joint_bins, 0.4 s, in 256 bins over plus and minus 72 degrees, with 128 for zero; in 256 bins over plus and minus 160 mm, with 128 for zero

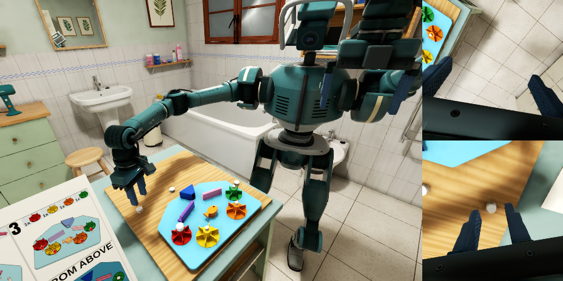R joints 86 46 -84 56 -94 91 -89, 579 -407 91, 0 1 -100, 99 15 0, 35. L joints 144 26 -112 88 -43 97 -124, 402 108 383, 0 0 -100, 0 100 0, 110. Torso joints 334. Base. Camera 885 11 527, -78 -40 -48, -43 90 -5

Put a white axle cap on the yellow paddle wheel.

123 129 128 123 128 123 123 81 128 128 128 128 128 128 128 255 128 128 128 128
